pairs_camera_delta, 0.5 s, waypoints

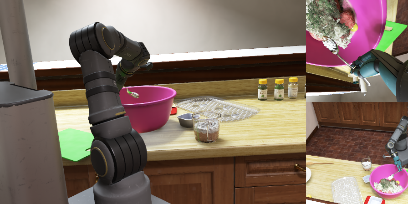R -151 -76 1200, -40 -11 91, -37 93 -5, 0, tips 14 32 104, 22 42 105, 7 42 105. Camera 414, -6 -97 -25

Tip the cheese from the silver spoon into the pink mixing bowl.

position x=+39 y=-18 z=+20 rotation rx=-12.4 ry=-1.3 rz=+27.8 thumb thumb_x=+2 thumb_y=+23 thumb_z=-11 index index_x=-6 index_y=-12 index_z=-6 middle middle_x=-2 middle_y=-11 middle_z=-6
